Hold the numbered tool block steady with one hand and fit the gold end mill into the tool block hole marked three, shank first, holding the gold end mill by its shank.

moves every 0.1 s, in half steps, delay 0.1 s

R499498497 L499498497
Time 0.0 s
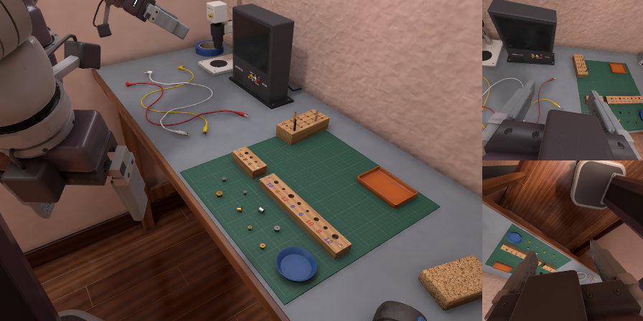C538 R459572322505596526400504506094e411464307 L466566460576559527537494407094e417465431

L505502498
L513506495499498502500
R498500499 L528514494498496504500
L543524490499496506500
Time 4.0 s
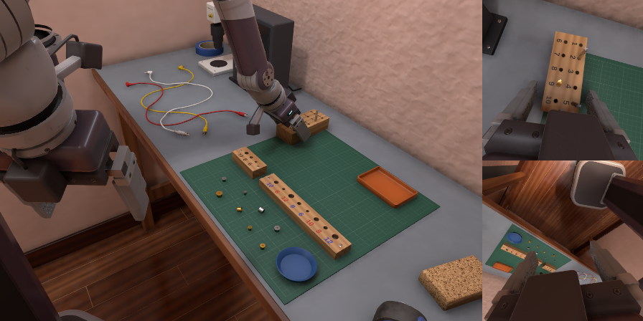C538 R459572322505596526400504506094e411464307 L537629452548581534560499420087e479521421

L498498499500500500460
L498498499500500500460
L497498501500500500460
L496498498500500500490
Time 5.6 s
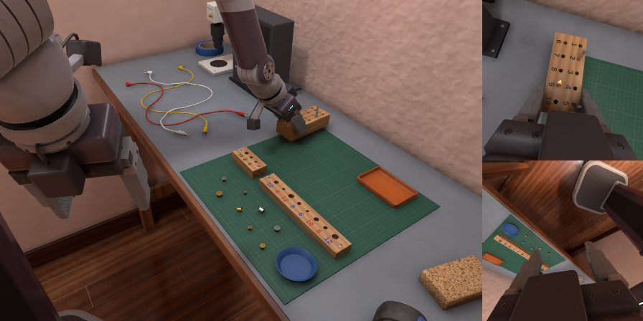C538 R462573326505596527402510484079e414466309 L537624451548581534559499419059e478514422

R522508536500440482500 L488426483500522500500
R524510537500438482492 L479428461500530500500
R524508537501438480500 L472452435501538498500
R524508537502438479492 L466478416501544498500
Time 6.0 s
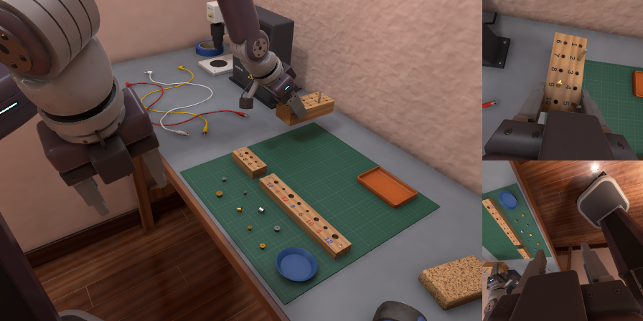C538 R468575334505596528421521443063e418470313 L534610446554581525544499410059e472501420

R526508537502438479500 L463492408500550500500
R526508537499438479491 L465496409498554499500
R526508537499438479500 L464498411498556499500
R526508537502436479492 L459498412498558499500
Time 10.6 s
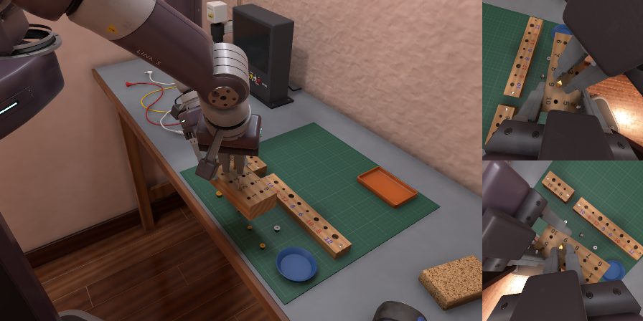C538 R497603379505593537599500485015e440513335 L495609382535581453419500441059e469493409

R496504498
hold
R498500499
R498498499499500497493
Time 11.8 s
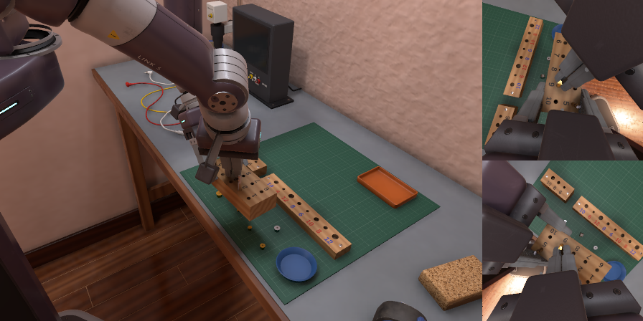C538 R497604379506593537599499485006e440513335 L495609382535581453419500441059e469493409

R496498498500500500500
hold
hold
hold
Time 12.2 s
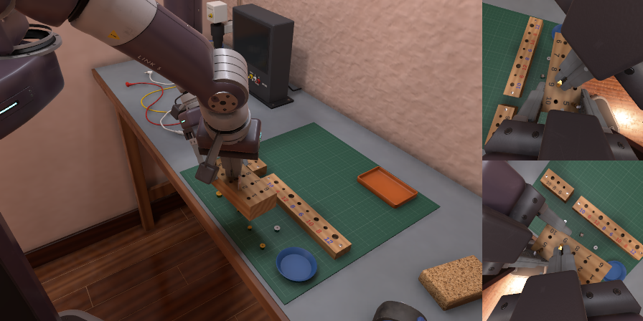C538 R497604379506593537599500485004e440513335 L495609382535581453419500441059e469493409

R498498499500500500510
R498498499500500500508
hold
hold
hold
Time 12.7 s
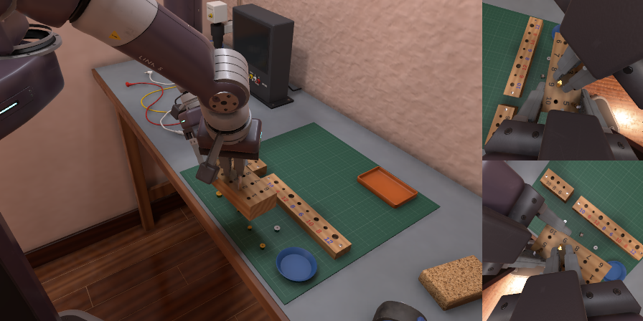C538 R497605379506593537599500485012e440513335 L495609382535581453419500441059e469493409

R496496500
hold
hold
hold
R498498499501500498494
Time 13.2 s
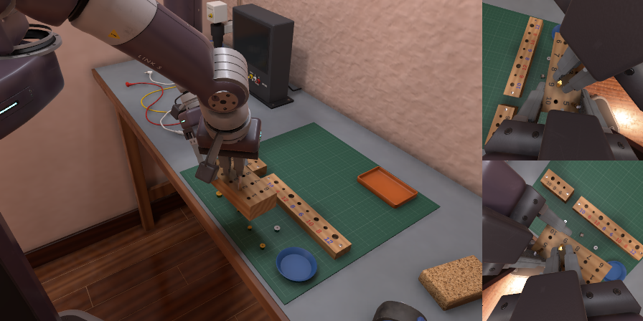C538 R497604379506593537599500485012e440513336 L495609382535581453419500441059e469493409

hold
R496498498500500500500
hold
hold
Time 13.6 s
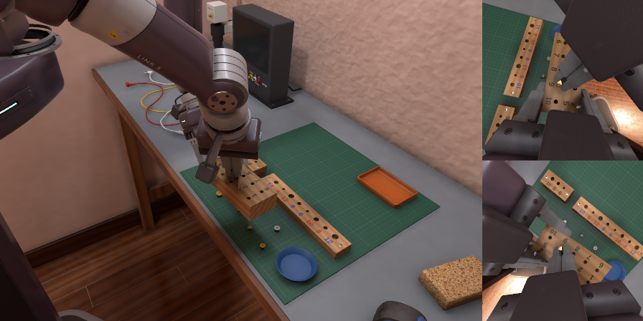C538 R497604379506593537599500485005e440513336 L495609382535581453419500441059e469493409

hold
R498494499
R496488498
R496482498
R496478498
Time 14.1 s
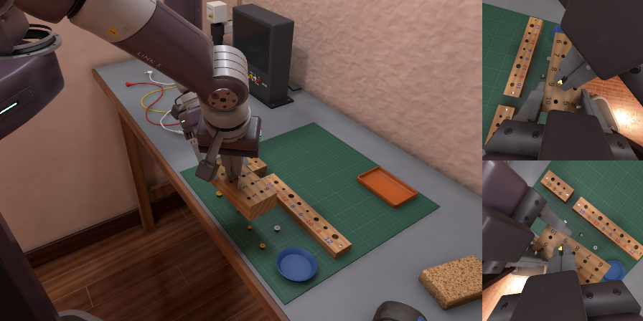C538 R497603379506593537599499485005e439511335 L495609382535581453419500441059e469493409

R498476499
R498474499500502500500
R496474496500510500500
R493478492500522500500
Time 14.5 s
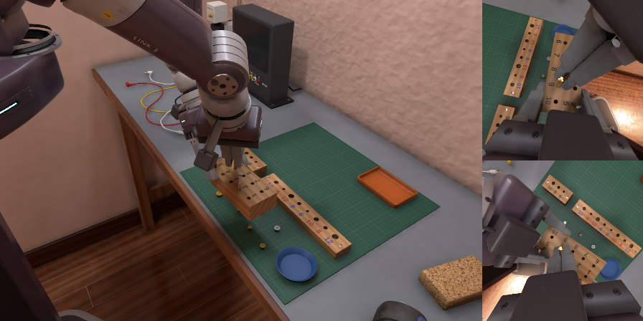C538 R497598379507593537598500482005e438507335 L495609382535581453419500441059e469493409

R491486482500530500500
R488492474500536500500
R487496467500538500500
R487498467500538500500
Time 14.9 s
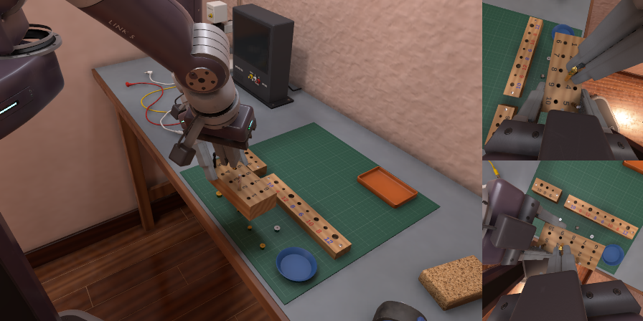C538 R495596374516593534591500458005e435500333 L495609382535581453419500441059e469493409

R488502474498538499500
R490506484498536499500
R495506493500530500500
R495506497500524500500
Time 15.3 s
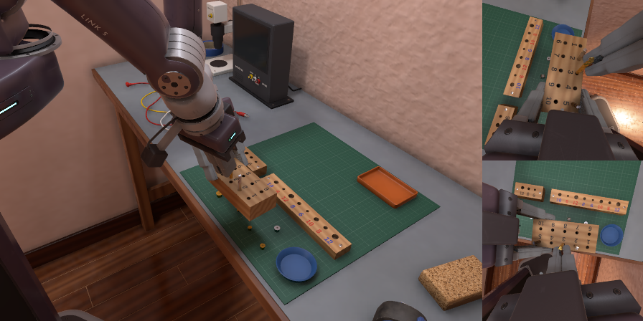C538 R494597370525593529577500436005e432497334 L495609382535581453419500441059e469493409

R496502500500514500500
hold
hold
R496500498
R496504498
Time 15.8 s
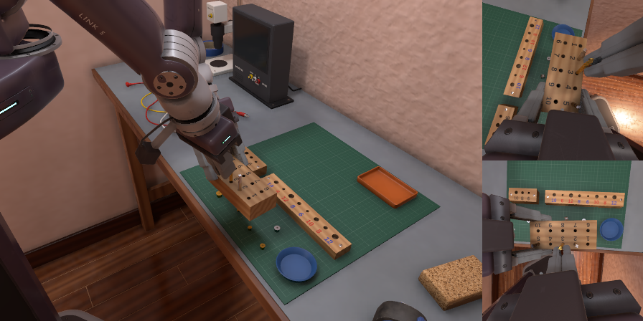C538 R494598371526593527572500431005e432497334 L495609382535581453419500441059e469493409

R496504498
R496502498
R498502499
R498502499
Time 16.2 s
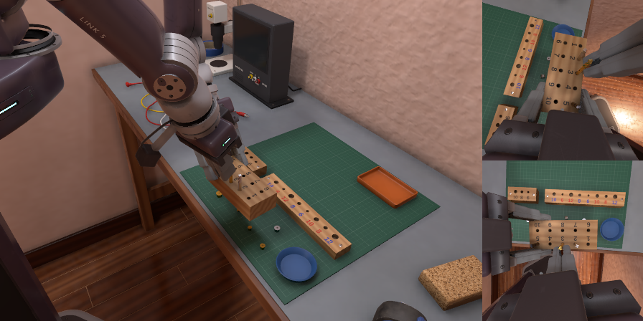C538 R494599371526593527572500431005e433498335 L495609382535581453419500441059e469493409

hold
hold
R496498498
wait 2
R496502498
R498508499
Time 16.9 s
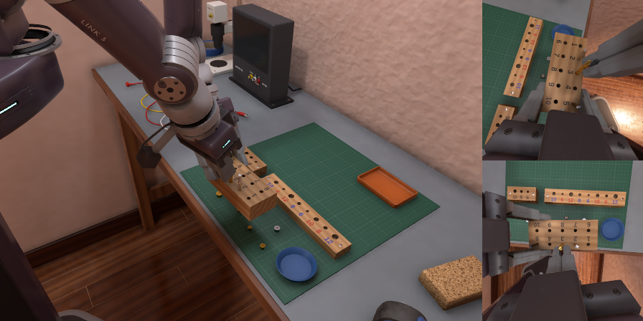C538 R494600371526593527572500431005e433498335 L495609382535581453419500441059e469493409

R498512499
R498512499
R496512498
R496510498
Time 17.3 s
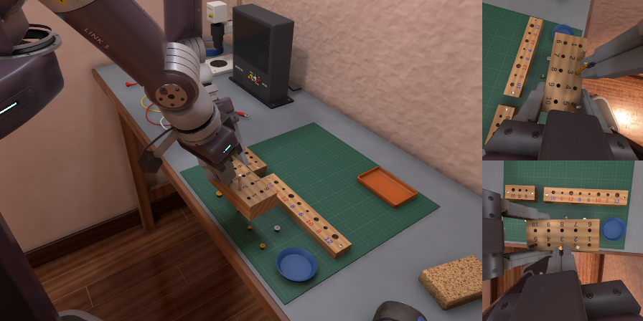C538 R494603371526593527572500431005e433501335 L495609382535581453419500441059e469493409

R496508498
R498506499
hold
hold
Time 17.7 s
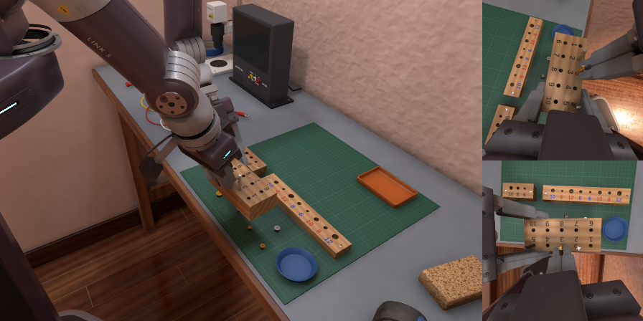C538 R494605371526593527572500431005e434502335 L495609382535581453419500441059e469493409

hold
R496498498500500500510
hold
hold
hold
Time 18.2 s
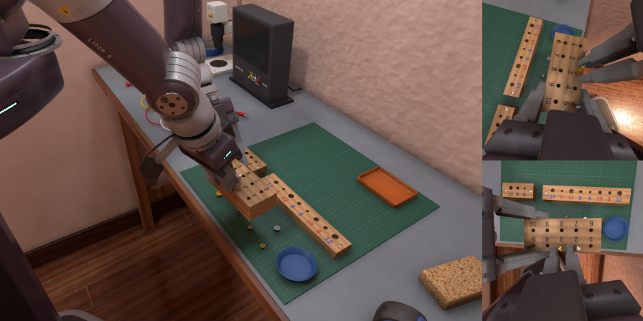C538 R494605371526593527572500431015e434502335 L495609382535581453419500441059e469493409

R498494499
R496488498
R496476498
R496464500
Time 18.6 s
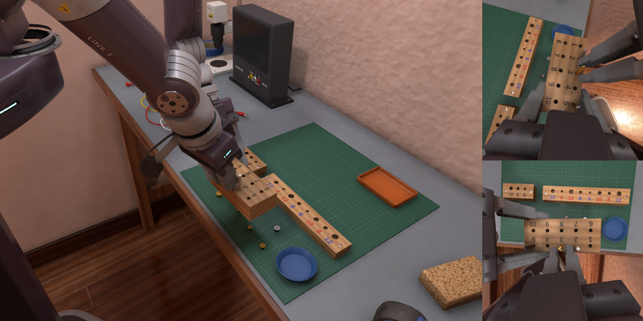C538 R494603370526593527572500431015e433500335 L495609382535581453419500441059e469493409

R495452497
R492440494
R485436486500500500527 L500498504
R475438474 L507498513500496500500
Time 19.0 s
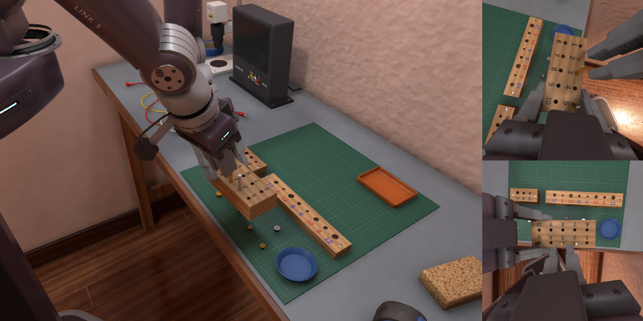C538 R493592370526592527572500431015e430491333 L495609382534581453419500441059e469494409

R470444470499500502540 L519498525500490500500
R471450472499500502528 L530496535501484498500
R476460477500500500530 L537496547501478498500
R482472482 L547498559498470499500
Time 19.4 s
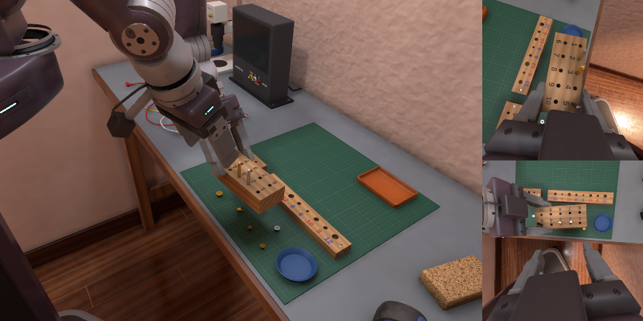C538 R488581364526592527572500431085e423481328 L500609388538581457425500434059e469494413

R489484490 L551498568498460499500
R494494495 L553498573501454498500
L549496576501450498500
R496498498 L545496576501446498500
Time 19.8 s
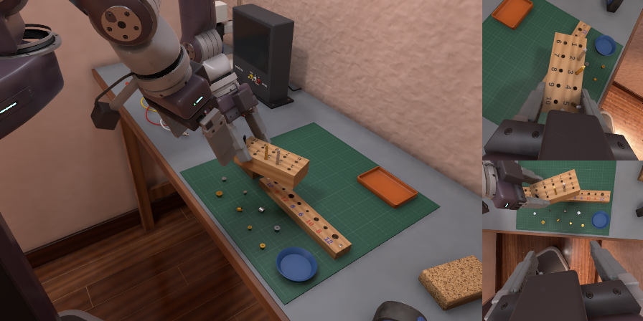C538 R486578363526592527572500431094e422479327 L512609402550581469447500415059e469495417

L542496577501444498500
L541496579501442498500
L540496582499440497500
L537496583501442498500
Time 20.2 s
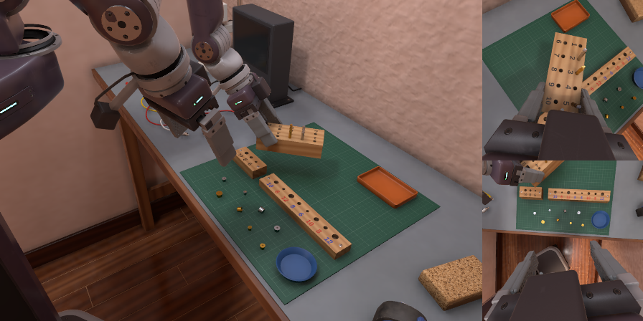C538 R486578363526593527572500431094e422479328 L522609419558581492487499401059e470497418

L534496584500444500500
L532496585500444500500
L532496588501446498500
L532500588503452499500
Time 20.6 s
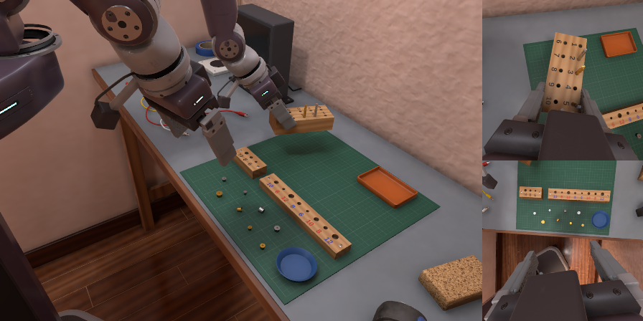C538 R486578363526593527572500431094e422479328 L530609437557581515528498404059e471500420

L528520574503458499500
L519548552501464498500
L511564528501472498500
L504560506503482499500
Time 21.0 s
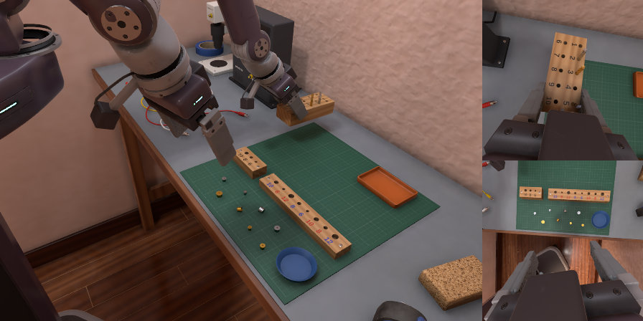C538 R486578363526593527572500431094e422479327 L536617451550581531555498416059e476512422

L497546496
L496530496501498498500
L496518498
L496512498
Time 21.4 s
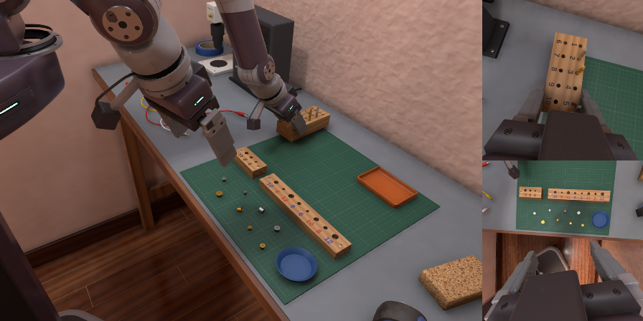C538 R486578363526593527572500431094e422479327 L537627452548581534559498420059e478520421

L498506499
L499502497
hold
L496498498
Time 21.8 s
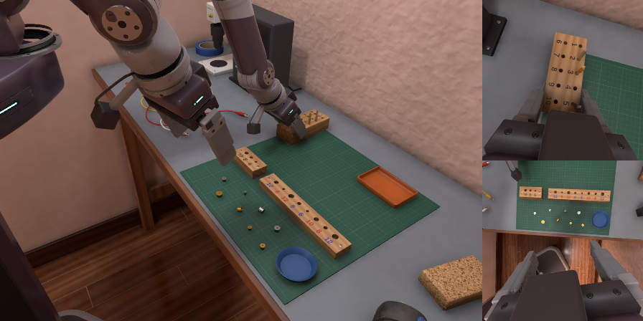C538 R486578363526593527572500431094e422479327 L537629452548581534560498420059e478521421

hold
hold
L496498498500500500527
hold
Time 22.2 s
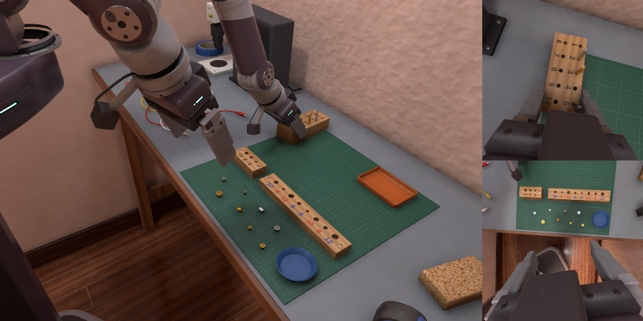C538 R486578363526593527572500431094e422479328 L537629452548581534559498420059e478521421

hold
hold
L495494497500500500508
L490486493
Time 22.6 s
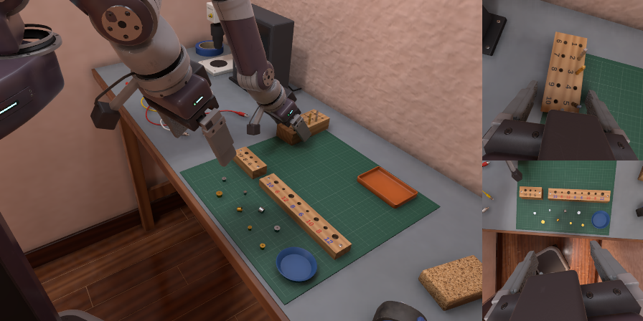C538 R486578363526593527572500431094e422479328 L537629452548581534559498420094e478521421

L484472488
L477456484
L473444482
L476434481
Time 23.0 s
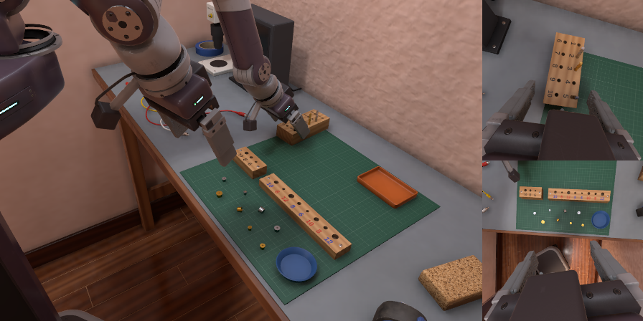C538 R486578363526593527572500431094e422479328 L533622449548581534559498420094e476512420

L478432485
L484438488
L487452491
L491466496
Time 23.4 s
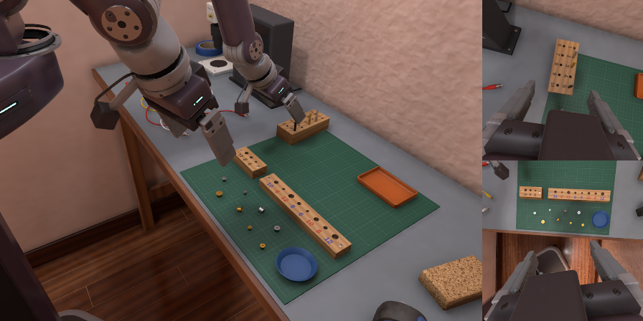C538 R486578363526593527572500431094e422479328 L529609446548581534559498419094e473500417

L495480497
L496490498
hold
hold
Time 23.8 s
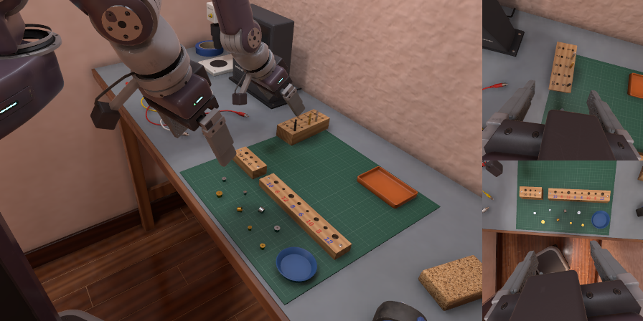C538 R486578363526593527572500431094e422479328 L529606446548581534559498420094e472497417

hold
hold
hold
hold
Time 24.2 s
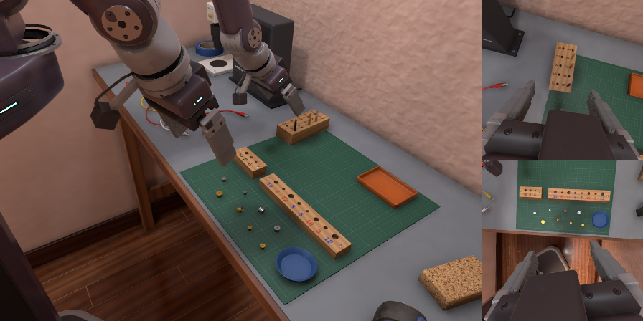C538 R486578363526593527572500431094e422479328 L529606446548581534559498420094e472497417

hold
hold
hold
hold
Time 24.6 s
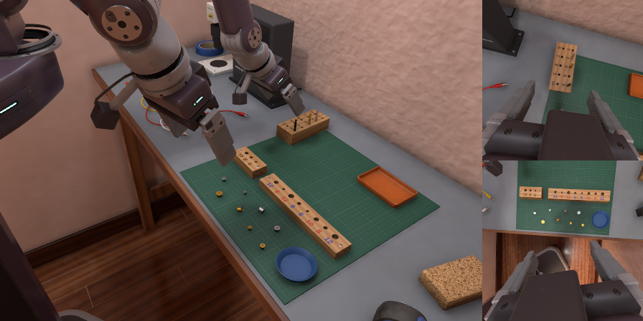C538 R486578363526593527572500431094e422479328 L529606446548581534559498420094e472497417

done
